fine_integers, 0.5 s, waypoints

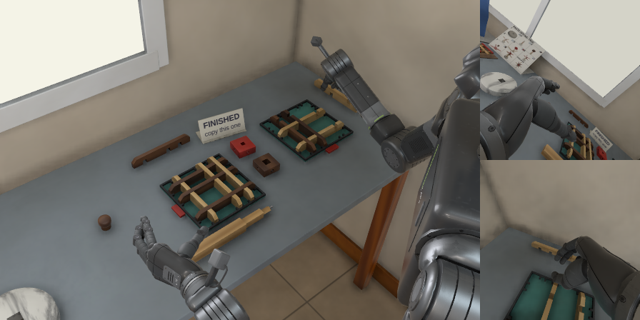R 378 -696 111, 39 -20 -90, -47 -88 0, 23, tips 15 28 124, 24 66 125, 6 66 126, -10 40 66, -21 39 60. L 491 120 278, 35 -91 -22, -93 -33 -13, 96, tips 15 12 123, 21 -106 124, 4 -106 125, -13 -107 122, -28 -104 102. Base. Camera 151 652 1057, 26 -67 -69, -93 -38 2
37802,-69619,11054,28712,-7235,6672,2337,1480,2767,12412,2383,6593,12549,617,6614,12567,-1002,3989,6641,-2093,3939,5986,49118,11958,27781,16172,-12720,14127,9600,1504,1198,12309,2112,-10565,12424,395,-10618,12530,-1257,-10691,12154,-2815,-10438,10222,0,0,0

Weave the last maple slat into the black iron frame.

35368,-78448,7661,28498,-7493,6823,2341,1490,2717,12415,2379,6589,12550,620,6609,12570,-1010,4038,6614,-2113,3890,5958,49119,11940,27805,16163,-12702,14135,9600,1503,1195,12310,2112,-10562,12425,395,-10616,12531,-1257,-10692,12153,-2815,-10436,10223,19,13,2
